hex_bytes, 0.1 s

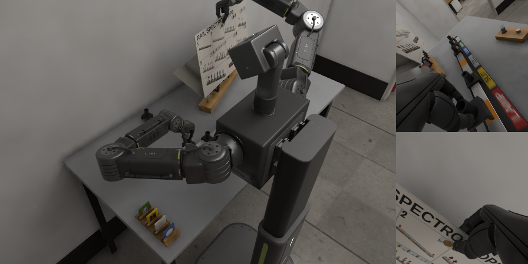R 103 680 1375, 0 100 0, -76 0 65, 0, tips 11 32 104, 19 41 105, 5 43 104, -9 36 47, -18 35 43. L -46 1006 965, -1 100 0, -60 0 -80, 9, tips 13 -24 104, 13 -52 106, 6 -38 53, -9 -36 47, -18 -35 43. Base. Camera 1113, 0 71 71, 100 1 0

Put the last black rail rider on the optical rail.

800800800800800800FF18008008008008008008008008008008008008008008008077FD845808801808FFF800800800800800800800800800800800800800800800800800800
